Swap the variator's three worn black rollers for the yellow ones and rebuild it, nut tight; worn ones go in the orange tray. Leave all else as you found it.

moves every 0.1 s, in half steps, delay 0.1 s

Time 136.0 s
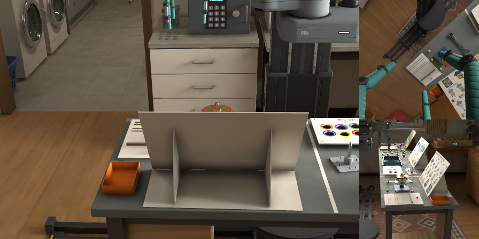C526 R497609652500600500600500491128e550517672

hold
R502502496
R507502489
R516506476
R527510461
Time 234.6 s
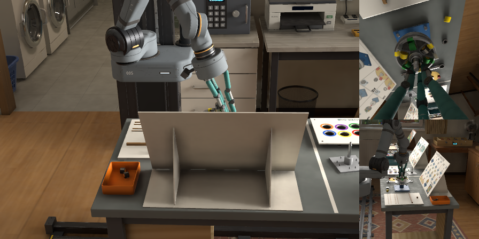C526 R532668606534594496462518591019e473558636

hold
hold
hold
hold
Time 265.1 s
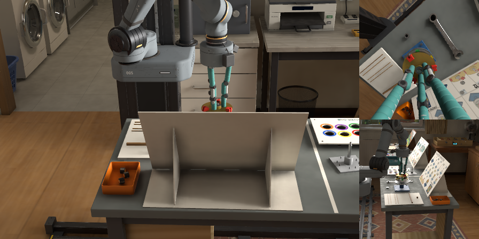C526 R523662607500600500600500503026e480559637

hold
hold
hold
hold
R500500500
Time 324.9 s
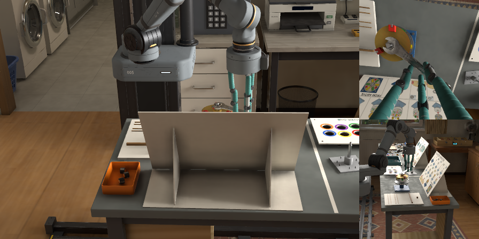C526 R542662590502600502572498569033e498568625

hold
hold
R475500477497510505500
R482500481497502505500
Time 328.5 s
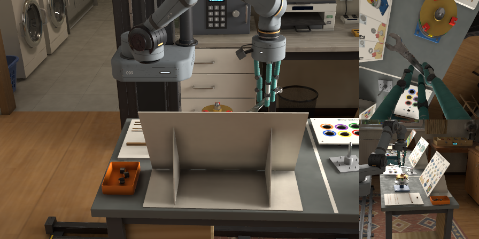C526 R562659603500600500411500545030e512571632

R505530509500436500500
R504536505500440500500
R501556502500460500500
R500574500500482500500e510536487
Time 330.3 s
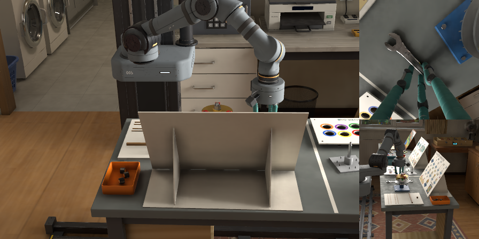C526 R563693605500600499400500503030e518587628

hold
R500500500500500500516
hold
hold
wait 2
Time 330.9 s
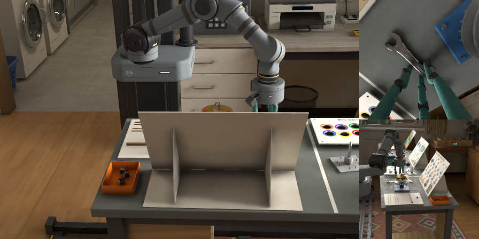C526 R563693605500600499400500503046e518587628

hold
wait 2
R500494500
R500484500502498499500
R500466500
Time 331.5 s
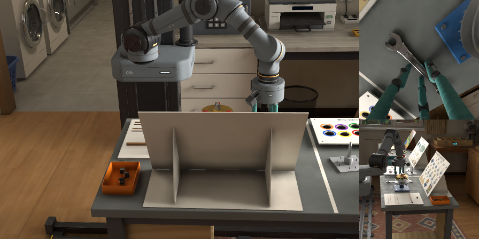C526 R563691605500600500400500502046e518586628

R499448498
R498428501
R500416503
R500408500500502503500
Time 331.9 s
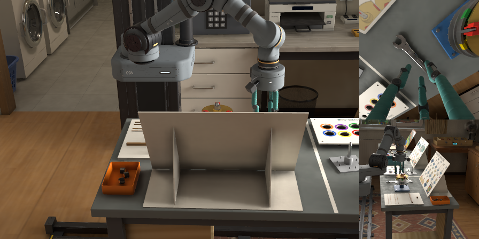C526 R563676605501600500400501502046e514578630

R500404500500502503540
R495402504501502502540
R490404506501502502540
R476410512500502500540
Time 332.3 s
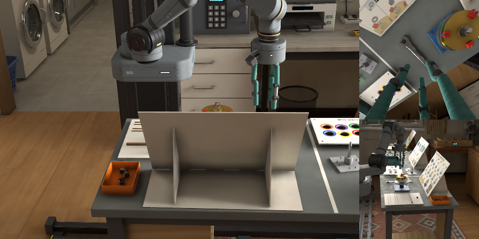C526 R562655605501600500400501504061e510570634

R467420520501502502539
R466436521
R470452517
R479470512
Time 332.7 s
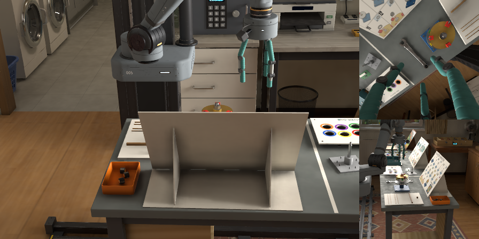C526 R555640609501600500400501504096e503562638

R488482508
R494492502
hold
hold
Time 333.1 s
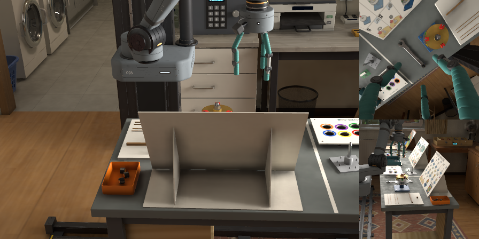C526 R553638610500600500400500504100e501561639

hold
hold
hold
hold
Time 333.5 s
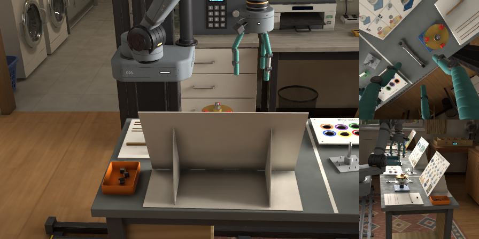C526 R553638610500600500400500504100e501561639

hold
hold
hold
hold
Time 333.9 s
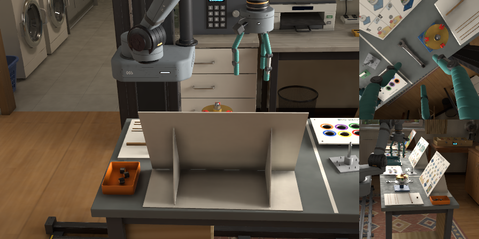C526 R553638610500600501400500504100e501561639

done
